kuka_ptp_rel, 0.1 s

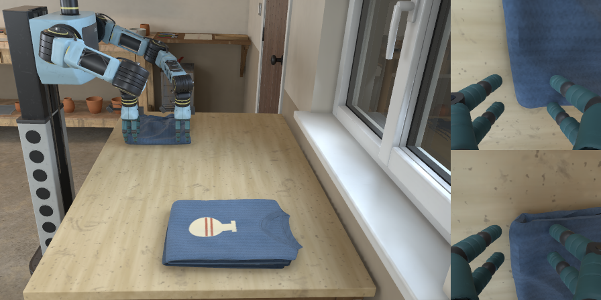R joints 76 26 -114 128 59 -70 18, 252 -28 824, 0 9 -100, -1 100 9, 53, tips 18 -35 131, 19 34 131, -19 34 131, -19 -35 131. L joints 69 5 -93 73 69 -85 -18, 459 -16 824, 0 9 -100, -4 100 9, 53, tips 18 35 131, 19 -34 131, -19 -34 131, -19 34 131. Torso joints 720. Base. Camera 556 -1543 1450, 5 91 -41, 100 -4 3

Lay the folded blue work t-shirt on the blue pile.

R: PTP_REL {A1 -0.51, A2 -0.15, A3 -0.27, A4 -0.78, A5 -0.47, A6 0.41, A7 -0.29}
R: GRIP(52.3)
L: PTP_REL {A1 -0.48, A2 0.03, A3 -0.13, A4 -0.21, A5 -0.51, A6 0.50, A7 0.91}
L: GRIP(53.6)
